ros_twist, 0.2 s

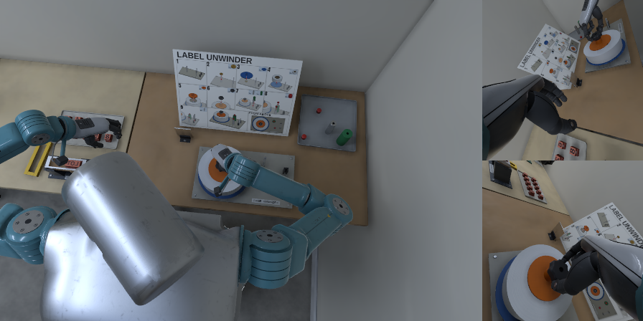R 334 -98 126, -1 1 -100, 80 60 0, 22, tips 10 21 124, 15 73 125, 6 44 64. L 356 257 203, 0 0 -100, -67 75 0, 43, tips 15 -18 124, 21 -76 126, 4 -75 126. Base. Camera 34 -185 1077, 32 3 -95, 10 -100 0

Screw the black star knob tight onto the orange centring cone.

right_twist: {linear: {x: 0.000, y: 0.000, z: 0.000}, angular: {x: 0.01, y: 0.00, z: -1.19}}
right_gripper: {position: 0.007}
right_thumb: {thumb_x: 0.012, thumb_y: 0.003, thumb_z: -0.001}
right_index: {index_x: 0.000, index_y: 0.000, index_z: 0.000}
right_middle: {middle_x: 0.000, middle_y: 0.005, middle_z: -0.003}
left_twist: {linear: {x: 0.000, y: 0.000, z: 0.000}, angular: {x: 0.00, y: 0.00, z: 0.00}}
left_gripper: {position: 0.042}
left_thumb: {thumb_x: 0.000, thumb_y: 0.000, thumb_z: 0.000}
left_index: {index_x: 0.000, index_y: 0.000, index_z: 0.000}
left_middle: {middle_x: 0.000, middle_y: 0.000, middle_z: 0.000}
cmd_vel: {linear: {x: 0.000, y: 0.000}, angular: {z: 0.00}}
